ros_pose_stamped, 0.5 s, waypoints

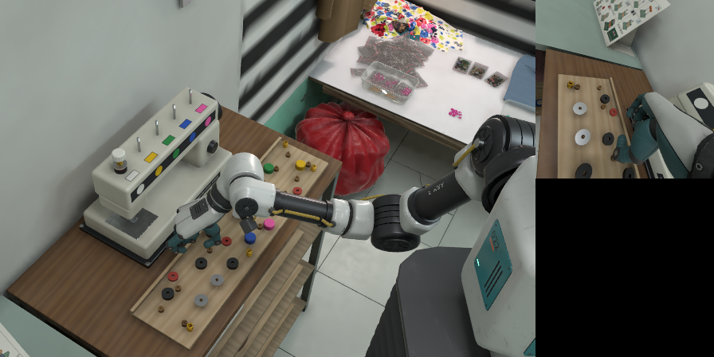R 515 -289 80, 0 0 -100, 95 31 0, 22, tips 16 21 106, 17 73 108, 6 44 74, -10 40 66, -21 39 60. Base. Camera 439 495 1207, -5 -66 -75, -100 0 7
pose: {position: {x: 0.5152, y: -0.2895, z: 0.0801}, orientation: {x: 0.588, y: 0.809, z: -0.001, w: 0.001}}
gripper: {position: 0.0223}
thumb: {thumb_x: 0.0163, thumb_y: 0.0210, thumb_z: 0.1061}
index: {index_x: 0.0166, index_y: 0.0729, index_z: 0.1076}
middle: {middle_x: 0.0060, middle_y: 0.0437, middle_z: 0.0740}
ring: {ring_x: -0.0099, ring_y: 0.0404, ring_z: 0.0660}
little: {little_x: -0.0215, little_y: 0.0392, little_z: 0.0597}
base: {forward: 0.0000, left: 0.0000, turn_left: 0.000}

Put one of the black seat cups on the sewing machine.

pose: {position: {x: 0.5202, y: -0.2899, z: 0.0602}, orientation: {x: 0.567, y: 0.823, z: 0.000, w: -0.001}}
gripper: {position: 0.0226}
thumb: {thumb_x: 0.0163, thumb_y: 0.0209, thumb_z: 0.1061}
index: {index_x: 0.0159, index_y: 0.0734, index_z: 0.1078}
middle: {middle_x: 0.0060, middle_y: 0.0437, middle_z: 0.0733}
ring: {ring_x: -0.0099, ring_y: 0.0404, ring_z: 0.0661}
little: {little_x: -0.0209, little_y: 0.0392, little_z: 0.0590}
base: {forward: -0.0001, left: -0.0002, turn_left: 0.000}
